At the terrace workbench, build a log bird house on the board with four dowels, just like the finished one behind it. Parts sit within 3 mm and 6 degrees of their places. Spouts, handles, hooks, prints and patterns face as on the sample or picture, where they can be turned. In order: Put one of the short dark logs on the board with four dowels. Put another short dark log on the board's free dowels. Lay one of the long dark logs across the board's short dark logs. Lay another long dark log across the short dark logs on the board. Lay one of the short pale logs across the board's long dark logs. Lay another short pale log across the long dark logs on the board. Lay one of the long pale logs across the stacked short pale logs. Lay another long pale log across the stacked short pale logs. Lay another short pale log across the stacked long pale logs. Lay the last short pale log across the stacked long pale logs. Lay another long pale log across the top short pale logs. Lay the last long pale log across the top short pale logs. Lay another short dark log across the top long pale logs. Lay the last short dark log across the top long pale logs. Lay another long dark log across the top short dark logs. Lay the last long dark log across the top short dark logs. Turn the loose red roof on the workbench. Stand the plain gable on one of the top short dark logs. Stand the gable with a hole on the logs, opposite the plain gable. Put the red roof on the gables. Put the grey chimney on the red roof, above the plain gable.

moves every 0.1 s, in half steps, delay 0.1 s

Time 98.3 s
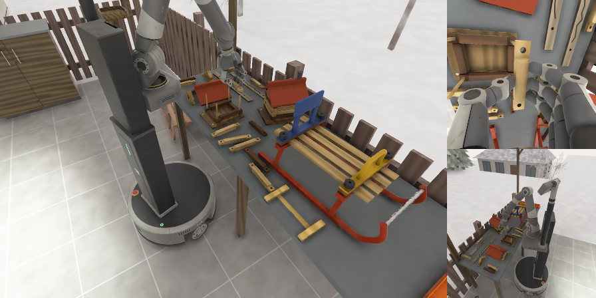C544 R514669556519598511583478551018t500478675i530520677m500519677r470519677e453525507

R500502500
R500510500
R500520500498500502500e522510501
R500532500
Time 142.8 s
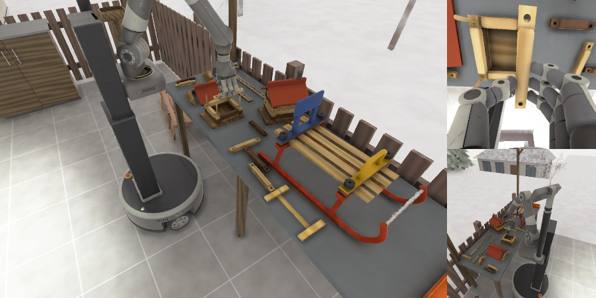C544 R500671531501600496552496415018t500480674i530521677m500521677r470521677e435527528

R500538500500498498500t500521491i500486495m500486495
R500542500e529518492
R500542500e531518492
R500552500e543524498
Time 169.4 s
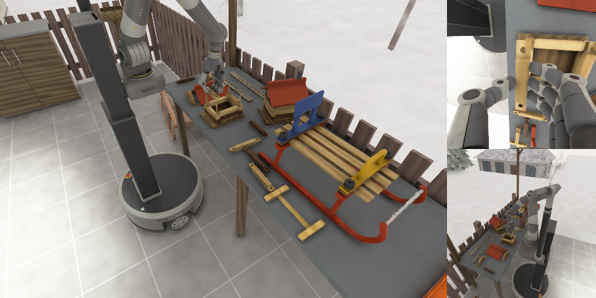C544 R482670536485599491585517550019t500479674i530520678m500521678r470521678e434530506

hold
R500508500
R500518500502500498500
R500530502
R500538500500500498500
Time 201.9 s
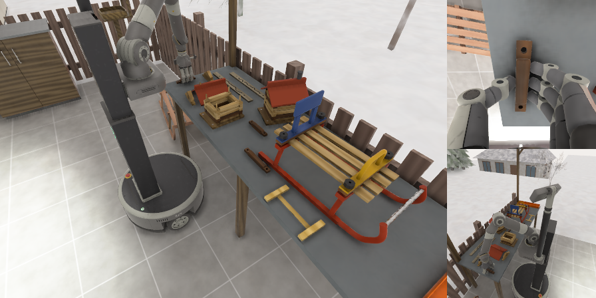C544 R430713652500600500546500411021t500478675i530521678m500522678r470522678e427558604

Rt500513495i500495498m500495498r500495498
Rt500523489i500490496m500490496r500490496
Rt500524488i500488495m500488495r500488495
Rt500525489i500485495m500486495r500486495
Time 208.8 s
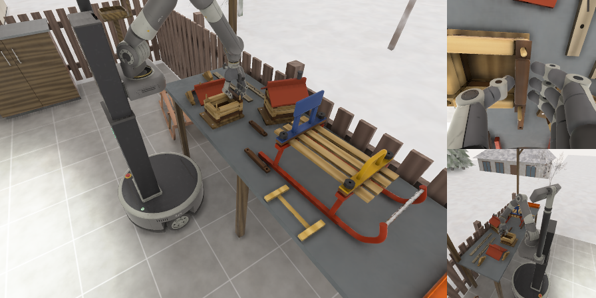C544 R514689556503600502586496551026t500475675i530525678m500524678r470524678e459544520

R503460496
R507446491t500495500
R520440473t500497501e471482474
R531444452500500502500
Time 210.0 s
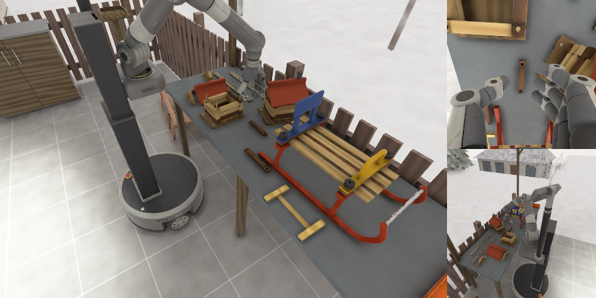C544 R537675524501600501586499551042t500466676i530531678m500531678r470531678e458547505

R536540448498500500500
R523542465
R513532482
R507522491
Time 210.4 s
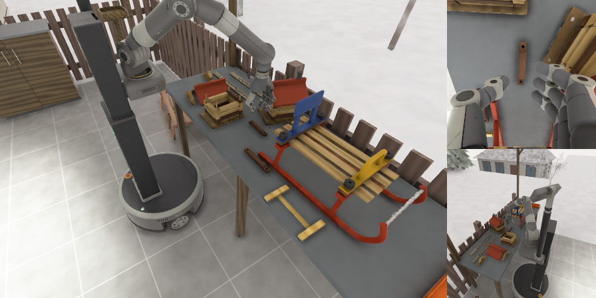C544 R545684512499600500586501551042t500466676i530531678m500531678r470531678e465557499

hold
hold
hold
hold
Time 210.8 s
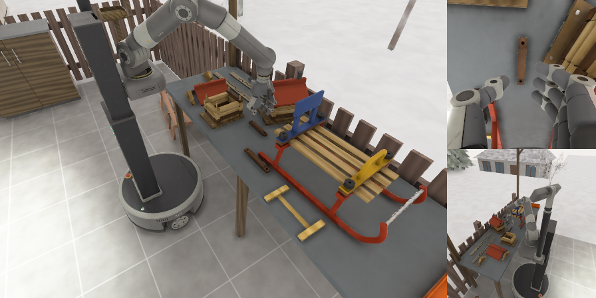C544 R546686511500600500586500551042t500466676i530531678m500531678r470531678e467559499

R500510500t500504500i500496500m500497500r500496500
R498520500t500504499i500498500m500499500r500499500
R498538500t500512497i500494499m500494499r500494499
R500556500t500503499i500499500m500499500r500499500
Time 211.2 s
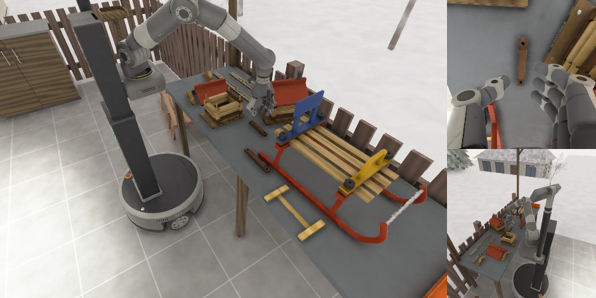C544 R545689511500600500586500551039t500468676i530529678m500530678r470529678e467560499

R500572500t500510497i500494499m500495499r500494499
R500578500t500497502i500500501m500500501r500500501
R500570500
R500556500e517538492
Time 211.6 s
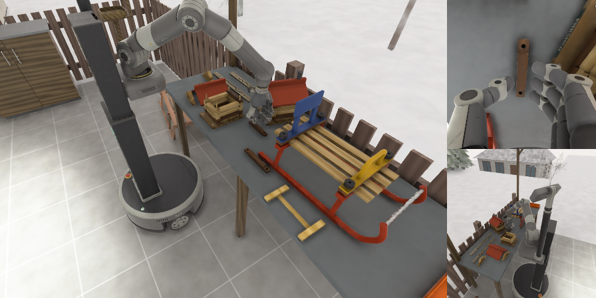C544 R545703511499600500586500551028t500476674i530525677m500526677r470526677e473569498

R500536502i500501500
R498522500t500498500
R500508500
hold
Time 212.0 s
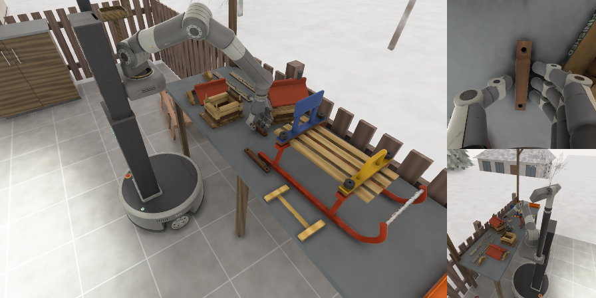C544 R545712511500600500586500551034t500471676i530527678m500528678r470527678e476575497

hold
hold
Rt500509500i500491500m500491500r500495500
Rt500511500i500490500m500489500
Rt500505500i500495500m500494500r500494500
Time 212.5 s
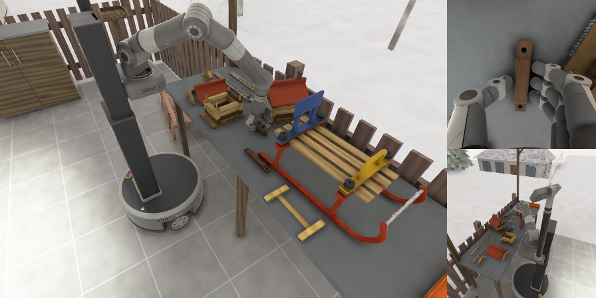C544 R545713511500600500586500551028t500473676i530524678m500524678r470525678e476575497

Rt500506500i500495500m500495500r500494500
Rt500500499i500499500m500499500r500494500
Rt500507498i500496499m500496499r500498499
Rt500516494i500492497m500491497r500494497
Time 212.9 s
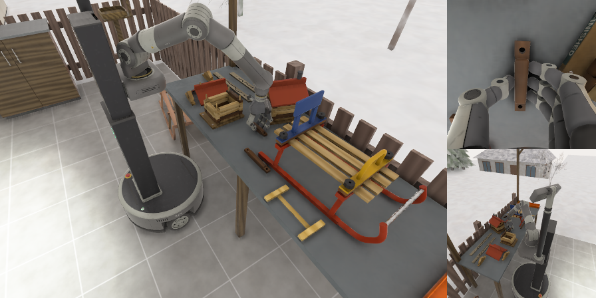C544 R545713511500600500586500551021t500476677i530520679m500520679r470520679e476575497

Rt500525489i500487495m500487495r500490495
Rt500523490i500488495
Rm500487495
Rt500521491
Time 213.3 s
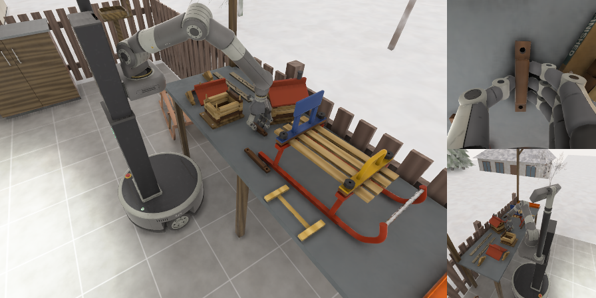C544 R545713511500600500586500551018t500479675i530519678m500520678r470520678e476575497

Rt500522491i500487495r500489496
hold
R500494500
R500484500
R496466501
R492442503
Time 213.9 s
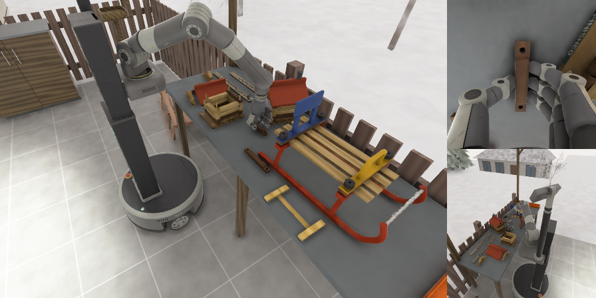C544 R545711511500600500586500551018t500479676i530519678m500519678r470520678e475574497

R481424507
R462414515
R447412521
R440414526
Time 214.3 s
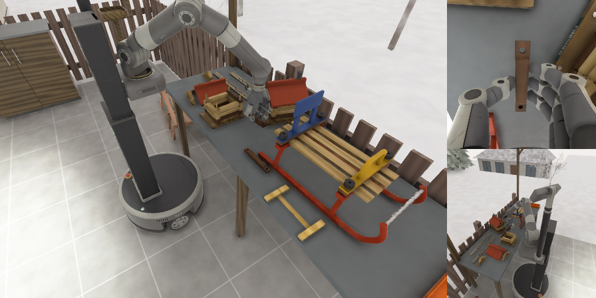C544 R541696512500600500586500551018t500479676i530519678m500519678r470520678e468561499

R436418527500500500500
R432422527e430428510
R421438531502502500500e430436512
R412460534
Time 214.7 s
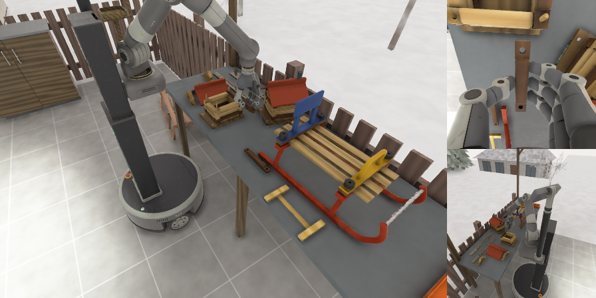C544 R527678518502600500586499551018t500479676i530519678m500519678r470520678e453543502

R406478539
R401488543
R399494540502500500500
R402494539
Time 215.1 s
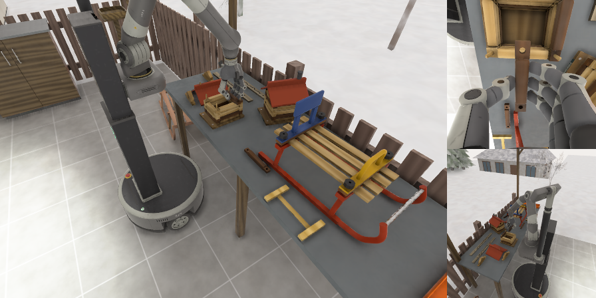C544 R506671527502600500586498550017t500479676i530519678m500519678r470520678e438531509

R410496536500502500500
R425498530500502500500
R444500522
R466500513
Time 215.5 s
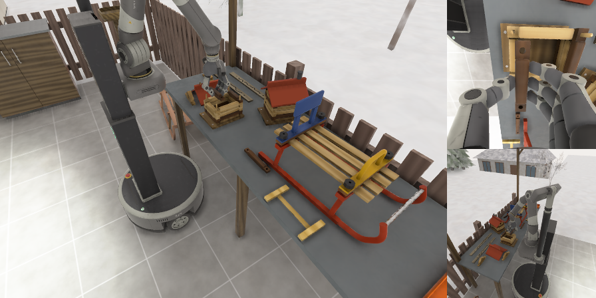C544 R487670534504600500587497550017t500479676i530519678m500519678r470520678e425524517

R483502508
hold
hold
R500498500
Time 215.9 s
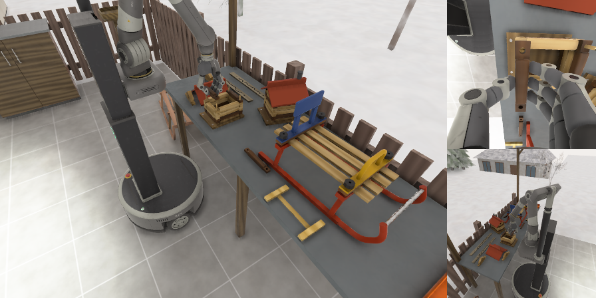C544 R482671536503600501587497550017t500479676i530519678m500519678r470520678e422523519

hold
R500500500m500486495
R500506500
R500512500502500500500
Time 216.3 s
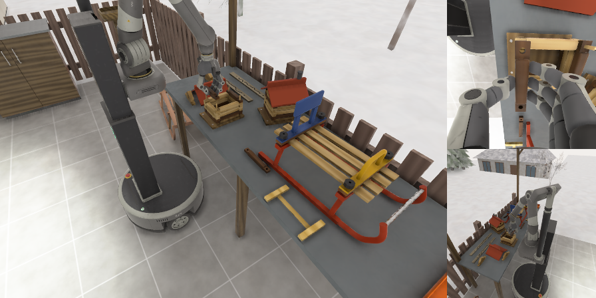C544 R482671536503600501587497550017t500479676i530519678m500519678r470520678e422523519

R498522500
R498534500502500500500
R500538500
R500536500e534518485
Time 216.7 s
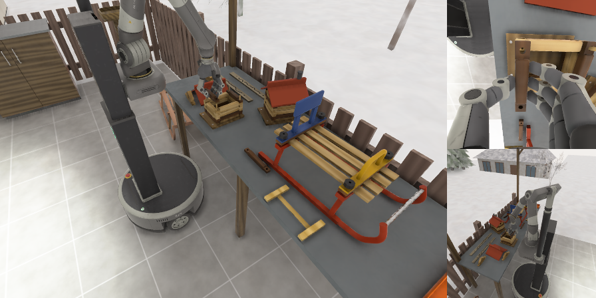C544 R481676536503600502587497549017t500479676i530519678m500519678r470520678e427525517

R498538500
R498544500
R498540500
R498528500
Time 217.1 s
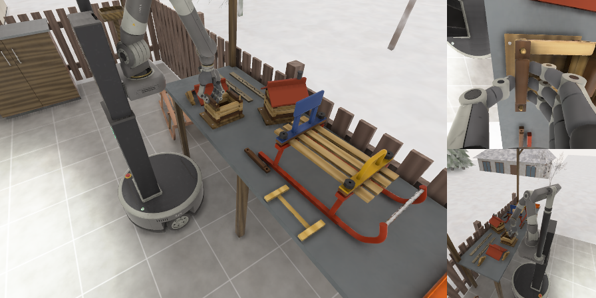C544 R481685536503600502587497550017t500479676i530519678m500519678r470520678e436529515

R498516498
hold
hold
hold
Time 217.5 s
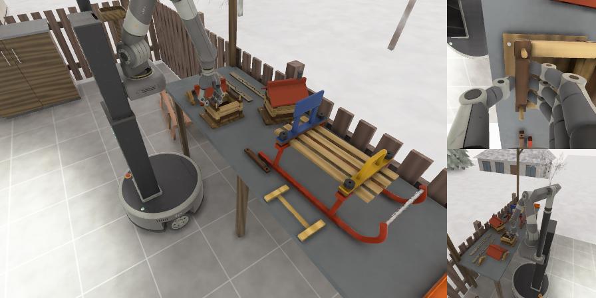C544 R481689536503600502587496550017t500479675i530519678m500519678r470520678e440531515

Rt500511496i500493498m500493497r500494498
Rt500499500i500499500m500499500r500499500
Rt500498500i500501500m500501500r500501500
Rt500497500i500503500m500502500r500503500
Rt500497500i500504500m500504500r500504500
Rt500495500i500506500m500506500r500505500
Rm500505499r500504500
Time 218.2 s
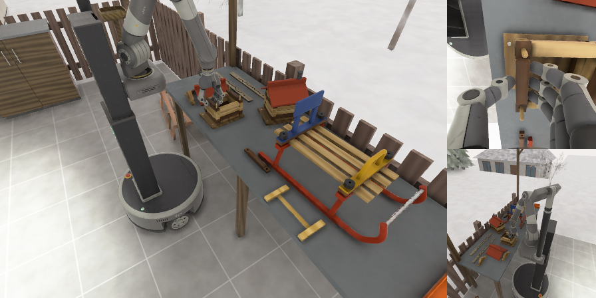C544 R481689536503600502587497549024t500476676i530522678m500523679r470524678e440531515

Rm500503499r500501500
Ri500501500
Rm500499500
Rm500499500
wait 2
R500490500t500494500i500505499m500505500r500505500
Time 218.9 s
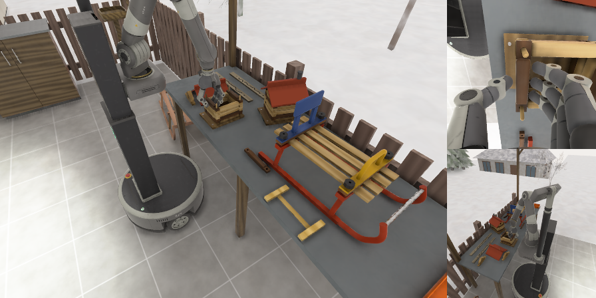C544 R481689536503600502587497550031t500472676i530527678m500526678r470526678e440531515

R500476500
R501456496t500495500i500504500
R505442491
R518440472502500498500r500501500
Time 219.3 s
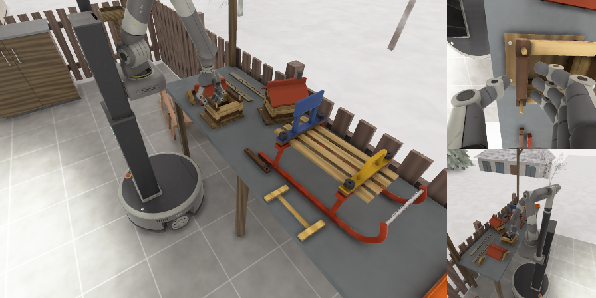C544 R481684536503600502587496550041t500467676i530531678m500531678r470530678e435528515

R531446454503500494500
R542464433505500495500
R550484420505498495500
R557498411505498493500e507518438
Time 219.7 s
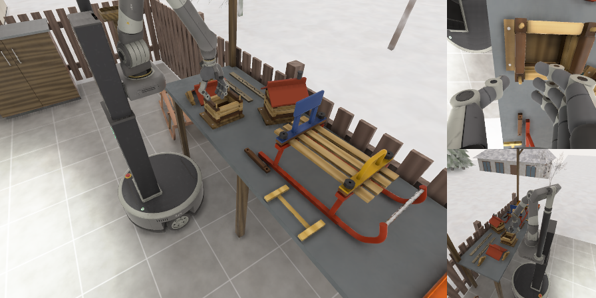C544 R487672527506600504586493550042t500466676i530531678m500531678r470531678e424525512

R557506411503500490500e511524433
R553514412503500490500e517530434
R552522414503500490500
R554528415503500492500
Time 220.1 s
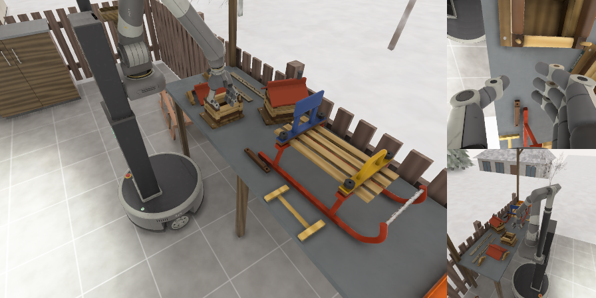C544 R500673507512599508585486550042t500466676i530531678m500531678r470531678e427530498

R554528417503500492500
R552530416503498490500
R552530416503500490500
R552530416503500490500
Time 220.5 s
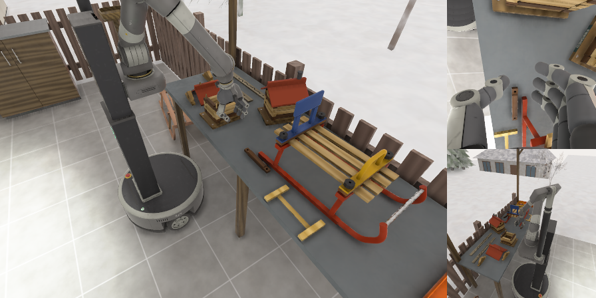C544 R512679489517598511584479550042t500466676i530531678m500531678r470531678e431540482

R552530416503500490500
R552528418503500490500
R549526422503500492500
R541522435503498492500
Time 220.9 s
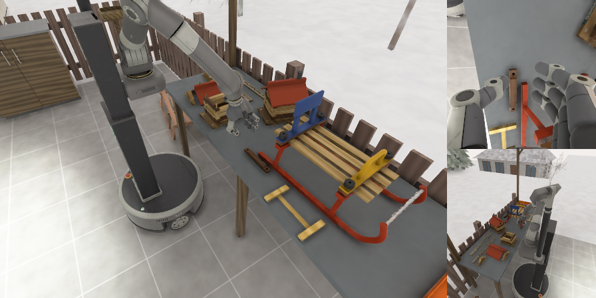C544 R523686470523596515582472550042t500466676i530531678m500531678r470531678e434553469

R534518448e501548462
R521512465501500496500e499534476
R513508480501502496500
hold
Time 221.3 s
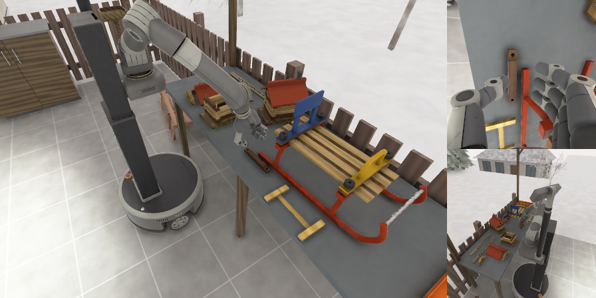C544 R531690458526595517581468550042t500466676i530531678m500531678r470531678e436564460

hold
hold
R500500500
R500500498
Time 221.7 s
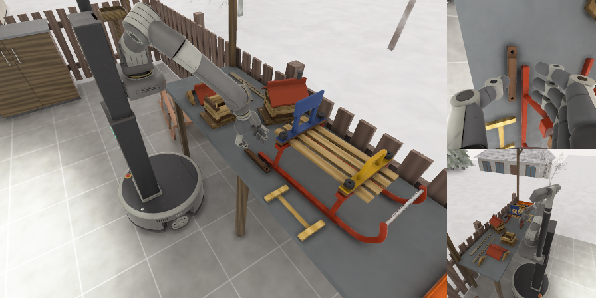C544 R532691457528595517581468549042t500466676i530531678m500531678r470531678e435565460

R505500493
R510500485
R516500476500498500500
R519500468
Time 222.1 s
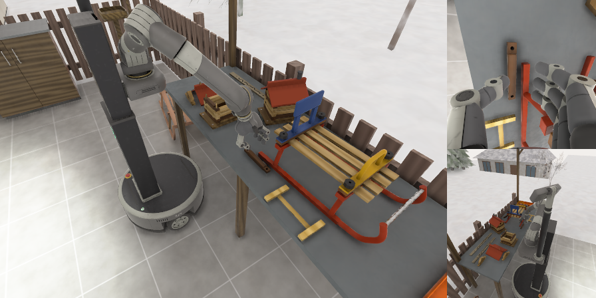C544 R533691455528595517581468549042t500466676i530531678m500531678r470531678e436566460

R516500472
R511502481
R505500493
hold
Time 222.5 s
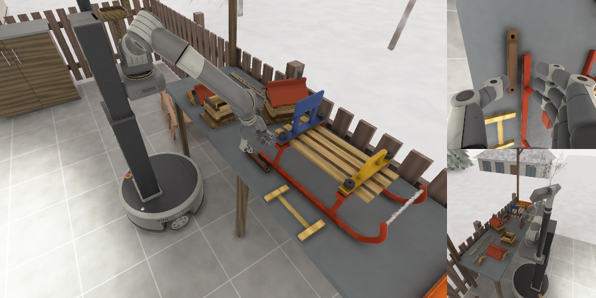C544 R536691449528595517580467550042t500466676i530531678m500531678r470531678e438570458

hold
R500500500
R500500502
R495500507
R490500515
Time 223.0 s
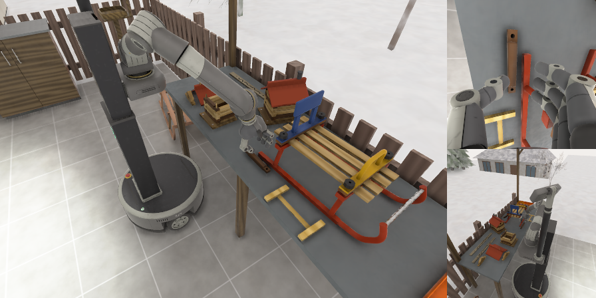C544 R536691450528595517580467550042t500466676i530531678m500531678r470531678e438570458

R484500526
R479500533
R482500528
R490498517
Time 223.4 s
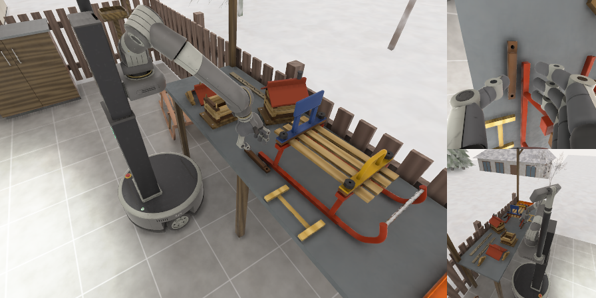C544 R533691456528595517580468550042t500466676i530531678m500531678r470531678e436567459

R495500509
hold
hold
hold
R505500493
